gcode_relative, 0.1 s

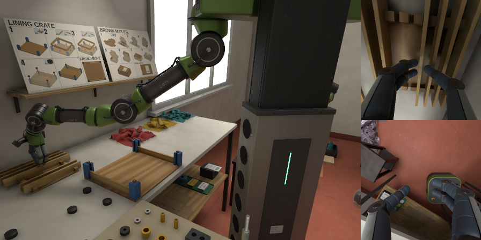R 338 -445 146, 0 0 -100, -100 -9 0, 44, tips 0 -31 146, 12 30 146, -12 30 146. L 199 913 55, -1 -2 -100, 61 79 -2, 12, tips 0 15 145, 12 -14 147, -12 -14 147. Base. Camera -772 428 553, 94 -13 -31, -13 -99 2

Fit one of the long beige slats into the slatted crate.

T1 G91 G1 X0.0 Y0.0 Z0.0 A0.0 B0.0 C0.0 S44.1
T2 G91 G1 X-0.8 Y-0.3 Z-2.0 A0.0 B0.0 C0.0 S12.1
